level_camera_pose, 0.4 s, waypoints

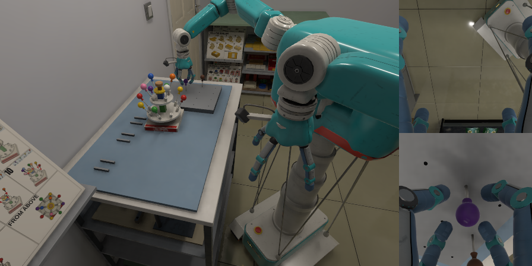R -94 527 1052, 0 100 0, 46 0 89, 45, tips 0 -29 123, 29 0 123, 0 29 123, -29 0 123. L 155 349 316, 0 100 0, -51 0 86, 126, tips 0 73 123, 73 0 123, 0 -73 123, -73 0 123. Base. Camera 1473, -3 64 76, 100 4 0
R476632513500600500546500589045t500500500i500500500m500500500r500500500 L539587329500600500449500586126t500500500i500500500m500500500r500500500 B500500500

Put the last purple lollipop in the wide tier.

R476632513500600500546500589033t500509500i491500500m500493500r508500500
